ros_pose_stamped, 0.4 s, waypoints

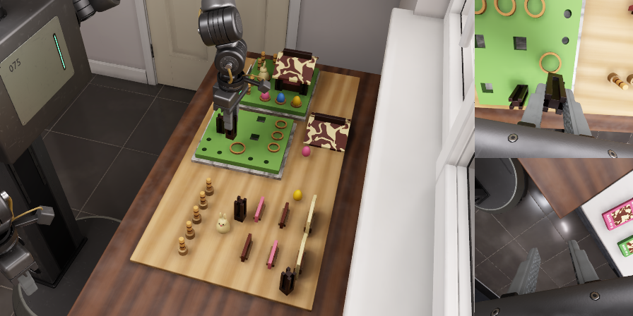R 339 -415 210, 0 0 -100, 94 -34 0, 40. L 532 186 148, 0 -1 -100, -11 -99 1, 24. Camera 857 -702 1006, -22 65 -73, 94 33 0
right_pose: {position: {x: 0.3389, y: -0.4148, z: 0.2098}, orientation: {x: -0.820, y: -0.573, z: 0.002, w: 0.001}}
right_gripper: {position: 0.0397}
left_pose: {position: {x: 0.5321, y: 0.1864, z: 0.1477}, orientation: {x: 0.998, y: -0.056, z: -0.001, w: 0.003}}
left_gripper: {position: 0.0236}

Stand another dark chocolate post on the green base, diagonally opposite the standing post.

right_pose: {position: {x: 0.3389, y: -0.4151, z: 0.2096}, orientation: {x: -0.820, y: -0.573, z: 0.002, w: 0.001}}
left_pose: {position: {x: 0.5647, y: 0.3020, z: 0.1291}, orientation: {x: 1.000, y: 0.013, z: -0.001, w: 0.000}}
left_gripper: {position: 0.0207}
